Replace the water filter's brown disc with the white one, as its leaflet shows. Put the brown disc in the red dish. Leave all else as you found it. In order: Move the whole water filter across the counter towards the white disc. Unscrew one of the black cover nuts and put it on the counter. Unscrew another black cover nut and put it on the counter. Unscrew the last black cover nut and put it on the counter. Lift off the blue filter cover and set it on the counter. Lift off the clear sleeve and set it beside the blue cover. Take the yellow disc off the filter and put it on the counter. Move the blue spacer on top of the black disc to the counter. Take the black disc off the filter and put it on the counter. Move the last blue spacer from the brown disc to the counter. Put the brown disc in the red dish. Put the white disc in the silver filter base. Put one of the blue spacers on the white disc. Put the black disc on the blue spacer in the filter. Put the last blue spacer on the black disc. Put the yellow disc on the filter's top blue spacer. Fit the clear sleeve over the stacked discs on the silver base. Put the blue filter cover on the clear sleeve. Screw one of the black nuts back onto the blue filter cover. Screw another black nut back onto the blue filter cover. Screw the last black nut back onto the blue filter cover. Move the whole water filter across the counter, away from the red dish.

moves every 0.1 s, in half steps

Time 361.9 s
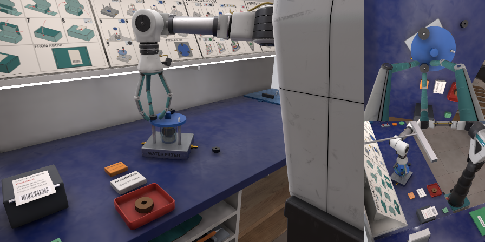C521 R476569445500600500542500409035t500477699i521512699m480512699e563499430

R499498496500356500500
R499498496500356500500
R499496496500356500500
R500498498500354500500
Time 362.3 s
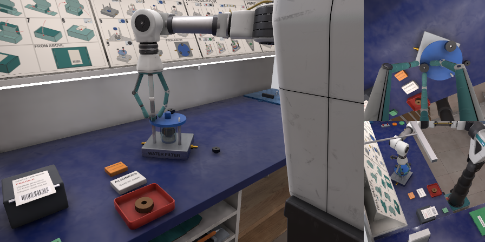C521 R475569445501600500596499473035t500477699i521512699m480512699e563498430

R500498498500354502500
R500498498500356502500
R499496496500356502500
R499496496500356500500
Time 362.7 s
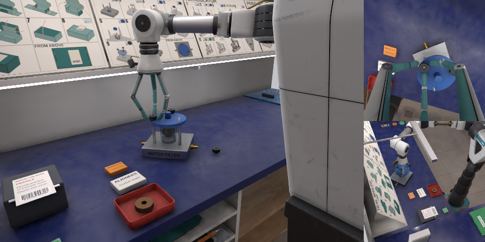C521 R475569445500600500583500555035t500477699i521512699m480512699e563497430

R499496496500356500500
R500498498500356500500
R500498498500356500500
R500498498500354500500
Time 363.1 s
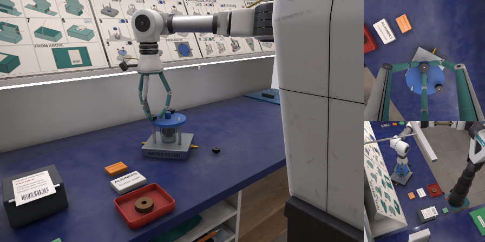C521 R475569445500600500523500597035t500477699i521512699m480512699e563496430

R501498496500354500500
R501498496500356500500
R501498496500356500500
R501496496500364500500
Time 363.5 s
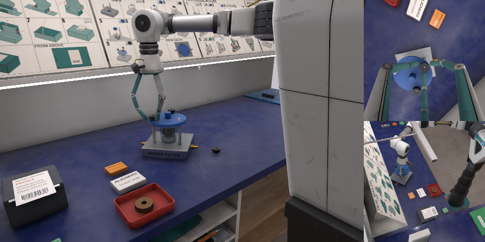C521 R476569445500600500432500574035t500477699i521512699m480512699e563496430

R499498496500402500500
hold
hold
hold
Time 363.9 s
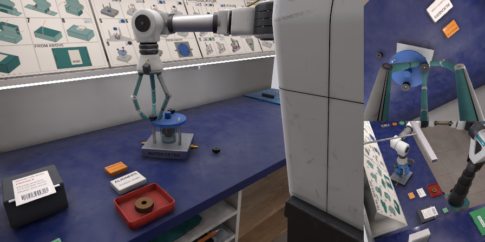C521 R475569445500600500413500548035t500477699i521512699m480512699e563495430

R500496498500500500500
hold
hold
R499498496500504500500t500502500i498499500m502499500
R499498496500506500500t500504500i496498500m504498500
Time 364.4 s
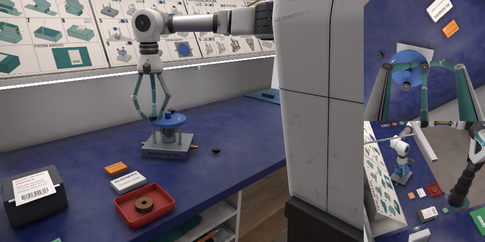C521 R475569445500600500413500549032t500478699i520512699m480511699e563495430

R499498496500508500500t500504500
R501498496500510500500t500504500i496498500m504498500
R501498496500512500500t500504500i497498500m504498500
R500498498500522500500t500499500i496498500m504497500
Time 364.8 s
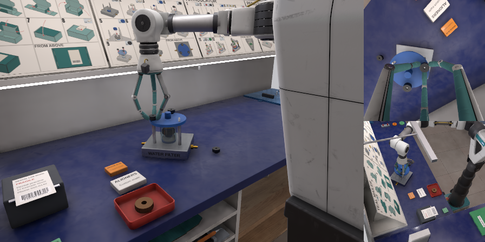C521 R475569445500600500416500555025t500481700i517510700m484510700e563495430

R498498498500558500500t500502499i497498499m503498499
R498498498500600500500t500508497i491495496m509494496
R501498496500632500500t500513496i484492494m515490494
R501496496502644500500t500513496i482492494m517489493
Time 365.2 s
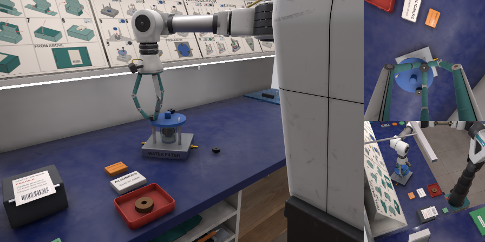C521 R475569445500600499460500592022t500483698i516507699m486509699e563496430

R501496496502646500500i483493494
R500496498500646500500m516488493
R500496498500646500500i483494494
R500496498500646500500
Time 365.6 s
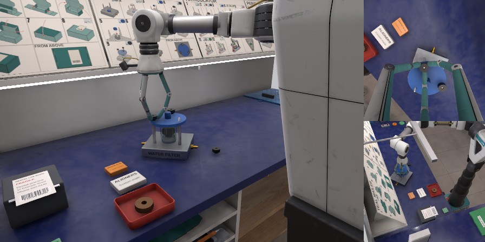C521 R475569445500600500544500590021t500483698i516507699m486509699e564497430

R501496496500646500500
R501496496500646500500
R501496496500648500500
R501496496500648498500
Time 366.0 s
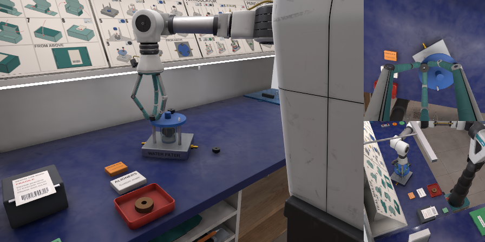C521 R475569445500600500597500523021t500483698i515507699m486509699e564498430

R501496496500646498500i482495494
R500496498500646500500
R500496498502646500500
R501496496502648500500
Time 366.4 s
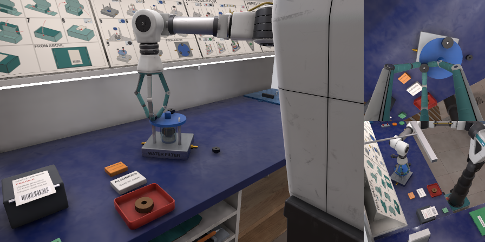C521 R475569445500600500580500441021t500483698i514508699m485509699e564499430

R499496496500646500500e500500500
R499496496500646500500
R498496498500646500500
R498496498500646500500
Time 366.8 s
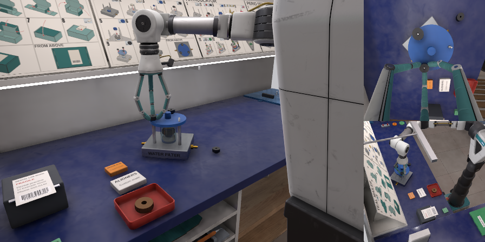C521 R475569445500600500506500400021t500483698i515508699m486510699e564499430

R498496498500648500500
R500496498500648500500
R500496498500648500500i481496494m516486493
R498496498500642500500i480499494m514483493
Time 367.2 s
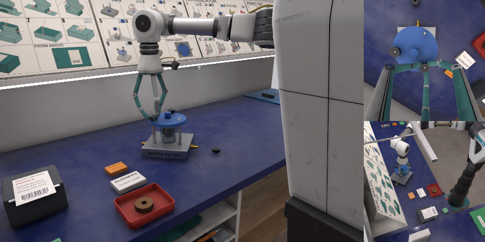C521 R475569445500600500427500431021t500484698i516507699m490514699e564500430

R500496498500614500500
R501496496500584500500i479498494m509480494
R501498496500474500500
Ri479499494m507478494
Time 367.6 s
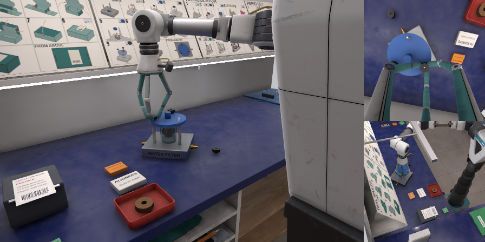C521 R475569445500600500411500454021t500483698i515508699m490513699e563501430

Rm507477494
hold
Ri485493495m510480493
Rt500508498i492496497m507490496
R500498500500498500500t500501500i499499500m501498500
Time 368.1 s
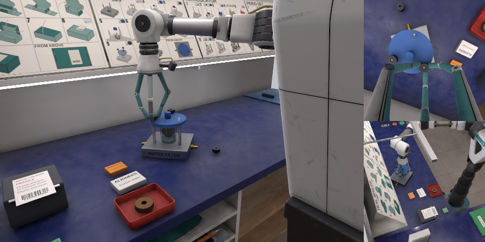C521 R475569445500600500418500443021t500482699i512511699m487511699e563501430

R500498500500496500500t500499500i501501500m499500500
R500498500500494500500t500498500i501501500m498500500
R500496498t500498500i501501500m498500500
R500494498t500497500i501501500m498501500
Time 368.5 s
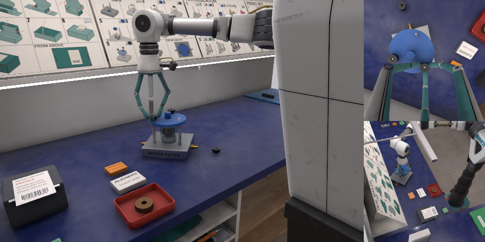C521 R475569445500600500419500441027t500480699i515513699m485512700e563501430

R501484496t500495500i506502500m494502500
R501464496i507501500m494501500
R509448496500492500500i506500500m495500500
R531440496500472500500t500499501i502499500
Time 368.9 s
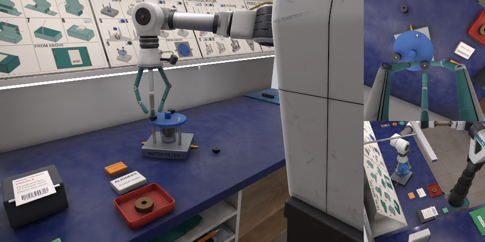C521 R476563445500600500421500439037t500475699i522514699m479513700e564499430

R560448497502442500500
R592468497500408500500i500499500
R613486494500382498500
R623496494500368498500
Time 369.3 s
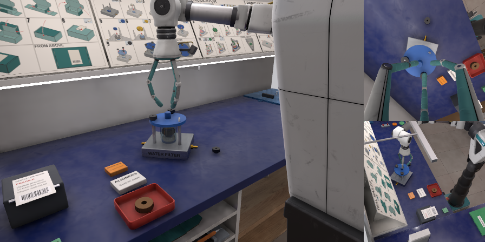C521 R492558445500600500464500407038t500475700i522513699m479513700e577496432

R623498494500362498500
R623500494500360498500
R621510494498360498500
R617526495498362498500
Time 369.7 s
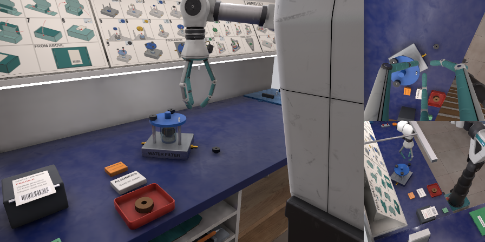C521 R513559445500600500545501411038t500475700i522513699m479513700e598496431

R607548495498362498500
R586574496500362500500
R562594495500362500500
R538610495500362500500e537526485
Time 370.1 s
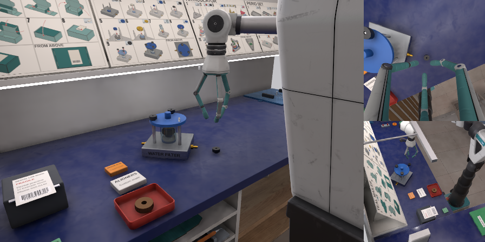C521 R527570444500600500593500462038t500475700i522513699m479513700e614499427

R517610495500372498500
R507596497500398500500
R501570496500428500500
R500540498500462500500
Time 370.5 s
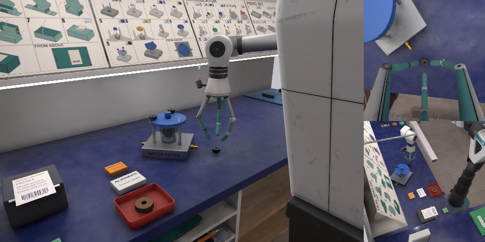C521 R529589444500600499596500530038t500475700i522513699m479513700e616503426

hold
R498502498
hold
hold
hold
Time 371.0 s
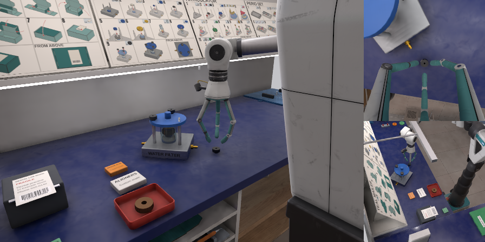C521 R529590444500600500594500533038t500475700i522513699m479513700e615504426

R501518496
R503538496
R503552496
R501546496
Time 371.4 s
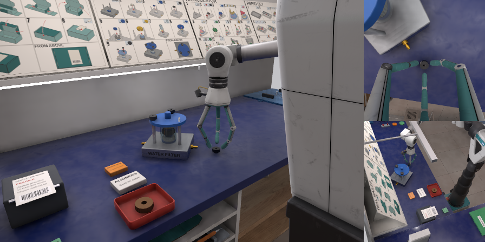C521 R530596444500600500595500533038t500475700i522513699m479513700e615506426

R499530496
hold
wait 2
Rt500503500i498499500m503498500
Rt500506500i496498500m505497500
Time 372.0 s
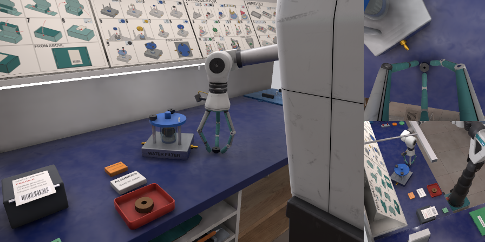C521 R529599444500600500595500533037t500475700i521513699m479513700e614508426

Ri496498500m505497500
Rt500505500i496498500m504497500
Ri496497500
Rt500505499i495497499m506496498
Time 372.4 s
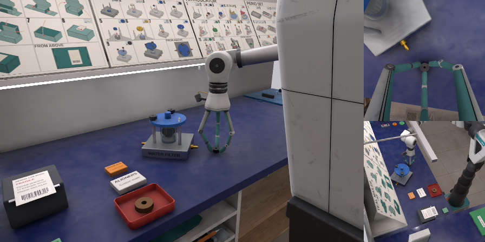C521 R529599444500600500595500533025t500482700i517510700m484509700e614508426

Rt500510496i489493496m513493495
Rt500513495i486491494m516491493
R498494498500498500500t500511496i487492495m513492495
R498476498500494500500t500511496i485491494m514490494
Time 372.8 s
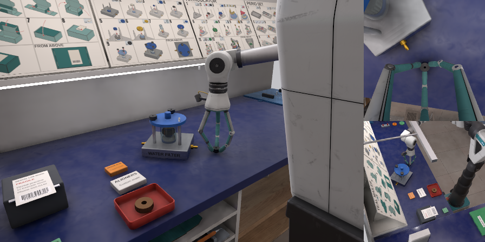C521 R530599444500600500594500533022t500484699i516510699m486509699e614508426

R498452498500484500500t500512496i484490493m515490494
R500420498502454500500i483490493m516490494
R501396496500420500500
R499380496500390500500
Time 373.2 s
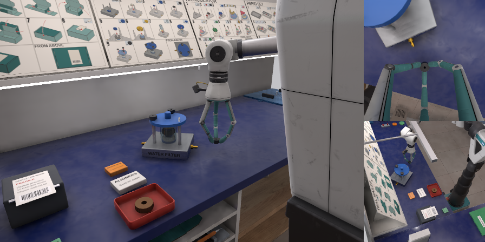C521 R529588444500600500584500554021t500484698i516509699m486508699e616504426

R494376497500376500500e503454505
R483380495500370500500e490454508
R469384494500368498500
R443398491500368498500
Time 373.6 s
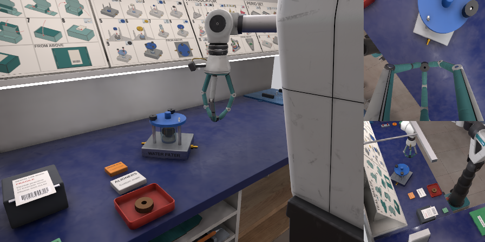C521 R528570444499600500534500594021t500484698i516510699m486508699e615496427

R419416489498368498500
R399442487498368498500
R388466488500368500500
R389492486500374500500
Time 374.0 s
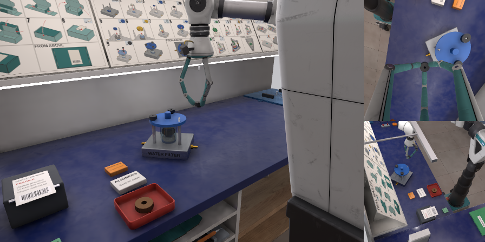C521 R512556443500600499449501586021t500484698i516510699m486508699e599492431

R401514488500384500500
R431536489500416500500
R463548493502450500500
R489538496502478502500
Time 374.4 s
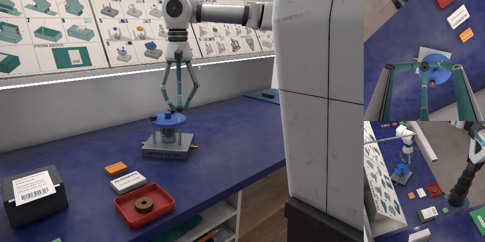C521 R498561441501600499411501546021t500484698i516510699m486508699e586494432

R498520498
hold
R499500496
R499498496
hold
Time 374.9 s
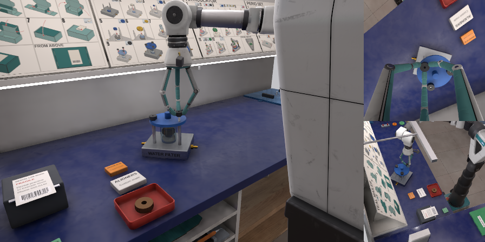C521 R498564441500600500409500542021t500484698i516510699m486508699e586496432

hold
R500498498
R502500498
R502502500
R500504498
R500506498
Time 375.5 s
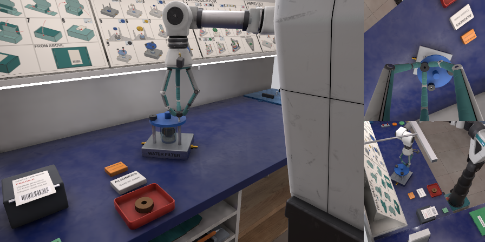C521 R498565442500600500409500543021t500484698i516510699m486508699e586496432

R499508496
R501510496
R501510496
R500510498
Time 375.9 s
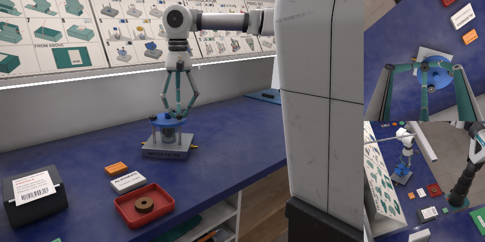C521 R498567442500600500409500542021t500484698i516510699m486508699e586497432

R500508498
R500506498
hold
hold
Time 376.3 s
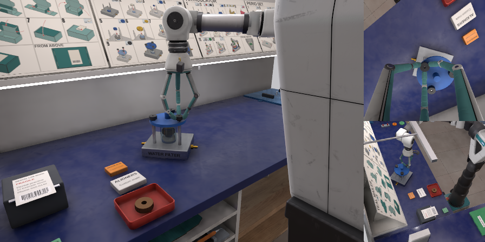C521 R498568441500600500409500542021t500484698i516510699m486508699e586497432

R500500498500550500500e502496500
R500500498500600500500
R501500496500638500500
R501500496500648500500
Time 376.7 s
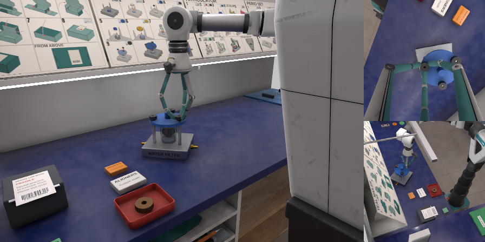C521 R498568441500600500437500577021t500483698i517508699m487508699e587497432

R501500496500650500500
R499500496500650500500
R499500496500650500500
R499500496500650500500t500512497i481492493m514491495
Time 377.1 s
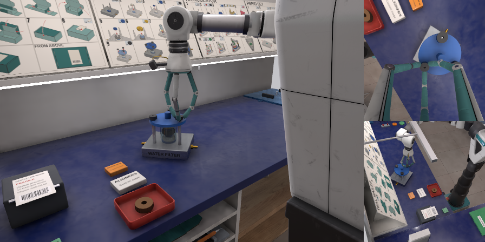C521 R498568441500600500530500595021t500483699i516508699m487508699e587498432

R499500496500652500500
R497500495500652500500
R497500495500652498500
R496500497500650500500e498504500
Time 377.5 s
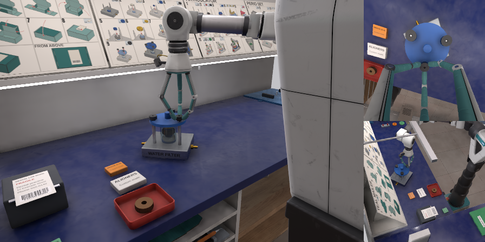C521 R498568441500600500593500536021t500483699i516509698m486508699e586500432

R496500497500650500500
R498500500500650500500
R498500500500652500500i483491494m516491494
R498500500500652498500
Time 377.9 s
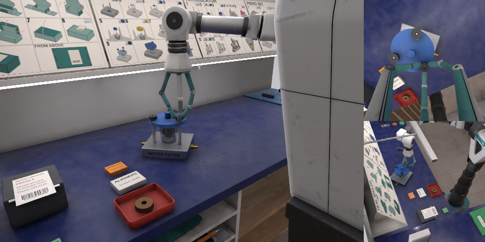C521 R497568441500600499587500450021t500484699i516509698m486508699e586501432

R498500500500652498500
R498500500500650500500
R500500500502650500500
R500500500502650500500
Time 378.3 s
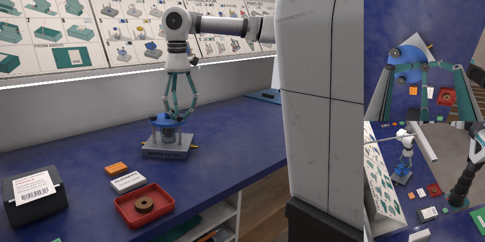C521 R497568441500600500516500401021t500484699i516509699m486509699e586502432

R500500500500650500500
R502502500500650500500e504508499
R502500500500650500500
R502500500500652500500
